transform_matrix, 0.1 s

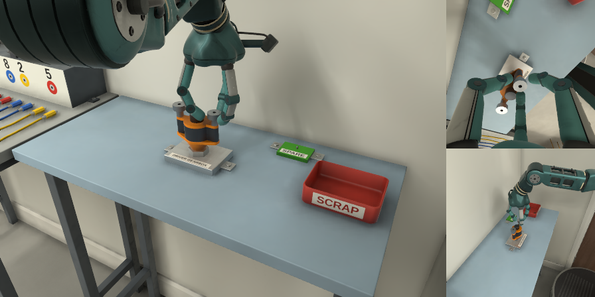R 488 197 110, -4 -2 -100, -97 -23 4, 33, tips 0 -25 152, 22 12 152, -22 12 152. Base. Camera 54 -204 393, 64 56 -52, 66 -76 -1
matrix: 0.233 -0.972 -0.039 0.488 -0.972 -0.233 -0.015 0.197 0.006 0.042 -0.999 0.110; gripper: 0.033; thumb: 0.000 -0.025 0.152; index: 0.022 0.012 0.152; middle: -0.022 0.012 0.152
base: 0.000 0.000 0.000

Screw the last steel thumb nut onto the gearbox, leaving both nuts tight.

matrix: 0.242 -0.969 -0.041 0.487 -0.970 -0.242 -0.010 0.197 0.000 0.042 -0.999 0.110; thumb: 0.000 -0.025 0.153; index: 0.021 0.013 0.152; middle: -0.021 0.012 0.152
